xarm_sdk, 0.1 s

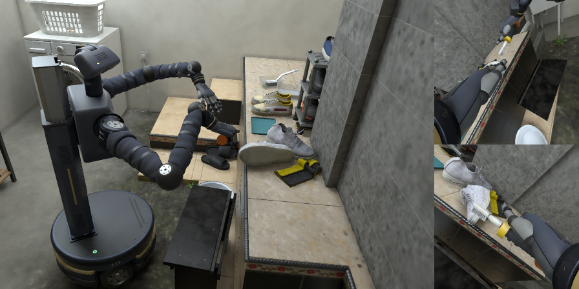R 516 -375 832, 17 -12 -98, 89 -41 21, 0, tips 65 96 78, 21 42 88, 5 38 83, -11 38 76, -29 41 67. L 537 -64 856, -10 -17 -98, -24 96 -14, 28, tips 55 -104 75, 26 -139 102, 4 -154 102, -18 -145 98, -40 -123 85. Base. Camera -103 -1369 1564, 42 74 -53, 89 -46 6
right.set_servo_cartesian([516.5, -375.4, 832.1, 168.1, 1.9, 64.7])
right.set_gripper_position(0)
right.move_thumb(65.3, 96.0, 78.3)
right.move_index(21.0, 41.6, 88.1)
right.move_middle(4.7, 37.8, 82.6)
right.move_ring(-11.4, 37.8, 76.0)
right.move_little(-28.5, 41.0, 67.4)
left.set_servo_cartesian([537.0, -64.4, 856.0, -172.1, -7.9, -167.0])
left.set_gripper_position(246)
left.move_thumb(55.1, -103.7, 74.6)
left.move_index(26.1, -139.4, 102.0)
left.move_middle(4.4, -153.6, 102.0)
left.move_ring(-17.9, -145.1, 97.6)
left.move_little(-39.8, -122.7, 85.0)
base.move(0.0, 0.0, 0.0)

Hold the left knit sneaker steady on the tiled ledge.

right.set_servo_cartesian([516.4, -375.2, 832.5, 168.1, 1.9, 64.7])
right.move_thumb(64.1, 95.4, 80.0)
right.move_index(21.1, 40.6, 82.2)
right.move_middle(4.7, 37.9, 75.8)
right.move_ring(-11.3, 37.1, 72.2)
right.move_little(-28.6, 40.5, 65.7)
left.set_servo_cartesian([537.1, -64.0, 856.0, -172.1, -7.9, -166.9])
left.set_gripper_position(252)
left.move_thumb(55.8, -103.8, 74.7)
left.move_index(26.3, -143.6, 96.7)
left.move_middle(4.5, -152.7, 102.1)
left.move_ring(-17.8, -145.2, 97.5)
left.move_little(-39.8, -122.7, 84.9)
base.move(0.0, 0.0, -1.1)
